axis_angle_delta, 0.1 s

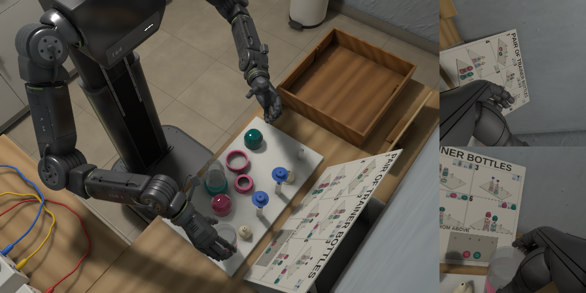R 613 -220 121, 29 40 -87, 92 -36 14, 80, tips 13 -7 104, 18 86 105, 3 85 106, -10 86 102, -23 84 88. L 501 79 256, 25 -88 41, -93 -9 37, 68, tips 13 1 105, 17 -79 105, 4 -80 105, -10 -80 102, -22 -78 90. Base. Camera 863 -430 1074, -38 36 -85, 76 65 -6

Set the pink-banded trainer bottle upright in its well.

right position: 0.0 0.0 0.0; gripper: 7.5; thumb: 0.0 0.4 0.0; index: 0.0 -0.2 0.0; middle: 0.0 -0.3 0.0; ring: 0.0 -0.3 0.0; little: 0.0 -0.4 0.2
left position: 0.0 0.0 0.0; thumb: 0.0 0.0 0.0; index: 0.0 0.0 0.1; middle: 0.0 0.0 0.0; ring: 0.0 0.1 0.0; little: -0.1 -0.2 -0.1
base: 0.0 0.0 0.0
